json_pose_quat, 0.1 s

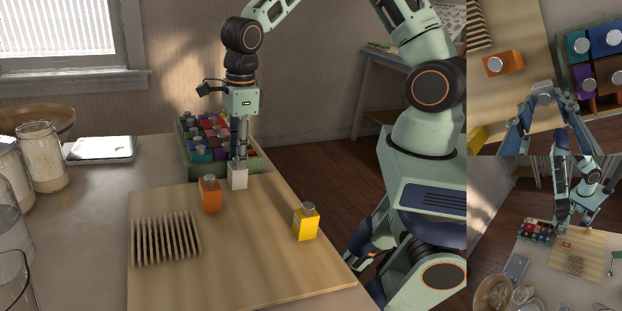R 447 96 94, 0 1 -100, 51 -86 0, 41. Base. Camera 291 762 480, 21 -85 -49, -97 -25 2
{"arm": {"position": [0.447, 0.096, 0.094], "rotation": [0.003, -0.965, -0.263, -0.002], "gripper": 0.041}, "base": [0.000, 0.000, 0.000]}

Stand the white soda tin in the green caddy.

{"arm": {"gripper": 0.001}}
